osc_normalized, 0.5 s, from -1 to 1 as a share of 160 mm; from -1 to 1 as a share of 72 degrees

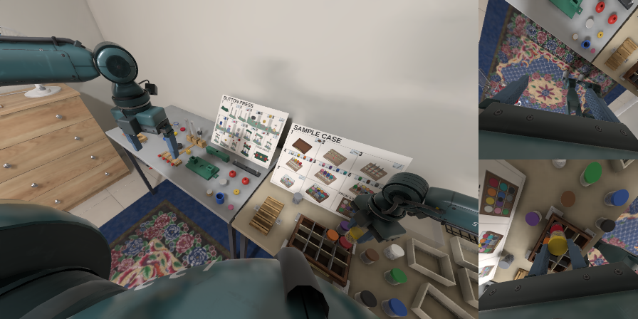R 404 -262 917, -1 -1 -100, -91 -41 1, 34. L 373 338 1128, 0 0 -100, 0 -100 0, 110. Base. Head 16 43. Camera 109 23 1406, 71 20 -68, 28 -96 0

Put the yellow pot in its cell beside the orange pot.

[0.169, 0.421, -0.207, 0.005, -0.002, 0.013, 1.00, 0.000, 0.000, 0.000, 0.000, 0.000, 0.000, -1.00, 0.000, 0.000, 0.000, 0.000, 0.000]
